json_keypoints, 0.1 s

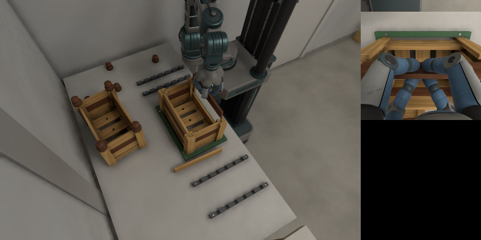R 304 226 197, 0 0 -100, 70 71 0, 12, tips 0 -16 156, 16 0 156, 0 15 156, -15 0 156. Base. Camera 683 710 979, -24 -45 -86, -89 46 1
{"arm": {"points": [304.1, 226.8, 317.1, 293.0, 215.0, 197.1, 315.6, 238.0, 197.1], "thumb": [0.0, -16.3, 156.2], "index": [16.4, 0.0, 155.9], "middle": [0.0, 15.0, 156.1], "ring": [-14.9, 0.0, 156.5]}, "base": [0.0, 0.0, 0.000]}

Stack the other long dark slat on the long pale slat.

{"arm": {"points": [304.4, 226.8, 317.4, 297.5, 219.7, 197.4, 311.5, 234.0, 197.4], "thumb": [0.0, 6.5, 142.1], "index": [-16.6, -3.0, 132.0], "middle": [-1.0, -17.0, 133.1], "ring": [19.1, -3.0, 132.5]}, "base": [0.3, 0.0, 0.000]}
